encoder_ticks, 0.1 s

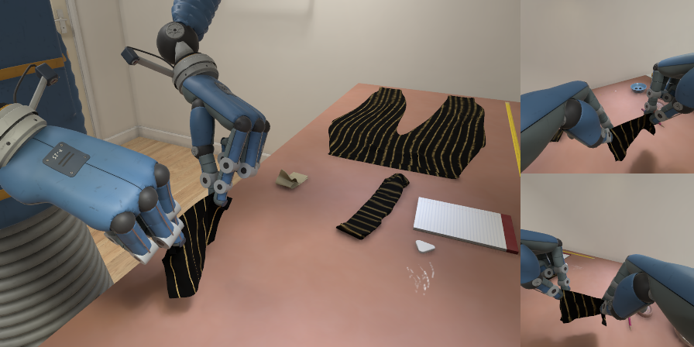R joints 84 47 75 127 -156 -57 110, 619 -66 181, 13 41 -90, 99 0 14, 0, tips 25 60 199, 31 82 200, 11 72 101, -18 69 90. L joints 115 33 39 127 16 47 -37, 619 79 180, 13 -38 -92, -99 0 -14, 0, tips 20 -58 199, 33 -77 199, 11 -72 101, -18 -69 90. Torso joints 299. Camera 952 -403 521, -42 78 -46, 88 47 0
3009,2586,2906,3495,276,1401,3299,0,25,60,199,31,82,200,11,72,101,-18,69,90,3360,2422,2490,3497,2233,2578,1623,0,20,-58,199,33,-77,199,11,-72,101,-18,-69,90,299

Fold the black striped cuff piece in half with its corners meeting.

3007,2584,2906,3495,274,1400,3301,0,28,76,195,32,72,197,11,72,102,-19,68,90,3360,2423,2489,3496,2231,2576,1622,0,28,-79,193,33,-68,195,11,-72,101,-18,-69,90,299
